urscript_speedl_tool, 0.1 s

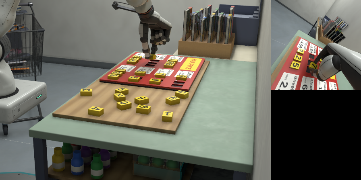R 73 384 1594, 3 100 1, 52 -3 85, 12, tips 22 42 176, 22 87 178, 9 63 92, -14 60 82, -31 59 74. Base. Camera 1319, 1 33 95, 100 -2 0

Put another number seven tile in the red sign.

speedl(in_tool([0.006, 0.078, 0.027, -0.03, 0.00, -0.72]), a=5)
rq_move(255)
set_thumb([0.000, 0.000, 0.000])
set_index([0.000, 0.000, 0.000])
set_middle([0.000, 0.000, 0.000])
set_ring([0.000, 0.000, 0.000])
set_little([0.000, 0.000, 0.000])
set_base([0.000, 0.000, 0.00])
